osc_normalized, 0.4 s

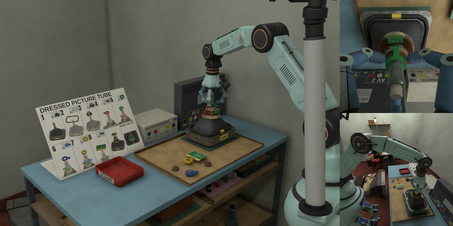R 563 -138 185, -1 0 -100, 53 85 0, 43, tips 0 -29 132, 25 14 132, -26 14 133. Base. Camera -415 1086 722, 67 -65 -35, -70 -72 0

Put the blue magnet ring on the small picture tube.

[-0.001, 0.004, 0.131, 0.000, 0.000, 0.000, 0.36, 0.000, -0.006, 0.006, 0.012, 0.005, 0.001, 0.000, 0.000, 0.000, 0.000, 0.000, 0.000]
